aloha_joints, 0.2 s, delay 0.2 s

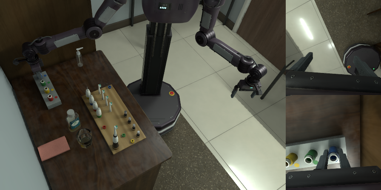R joints 9 32 74 47 -1 -80 -10, 198 -739 56, 0 1 -100, -91 -42 0, 26. L joints 0 0 37 96 1 -97 -38, 375 456 106, 0 0 -100, 0 -100 0, 110. Torso joints 843. Base. Camera 1217 -239 1256, -59 8 -80, 4 100 7
[0.006, 0.006, 0.650, 1.678, 0.017, -1.687, -0.666, 1.00, 0.149, 0.550, 1.291, 0.819, -0.015, -1.390, -0.179, 0.23, 0.843, 0.000, 0.000, 0.000]

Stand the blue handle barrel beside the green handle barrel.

[0.006, 0.006, 0.649, 1.679, 0.017, -1.687, -0.666, 1.00, 0.151, 0.556, 1.290, 0.788, -0.014, -1.358, -0.179, 0.36, 0.843, 0.000, 0.000, 0.000]
